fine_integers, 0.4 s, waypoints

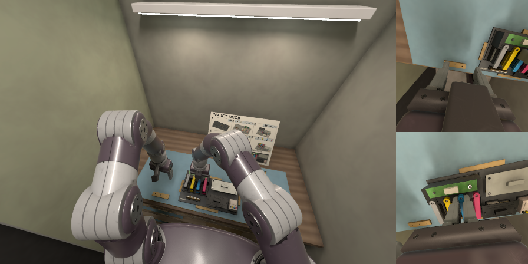R 409 77 90, -1 -1 -100, -5 -100 1, 13. L 366 256 143, 0 0 -100, -4 -100 0, 60. Base. Camera 22 16 836, 70 13 -70, 18 -98 0
40910,7671,8988,31345,-708,-82,1271,36585,25639,14297,31391,-620,-77,5972,0,0,0

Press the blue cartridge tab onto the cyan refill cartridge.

40820,7627,7725,31352,-696,-89,0,36601,25648,14279,31402,-777,-12,5972,54,-17,9
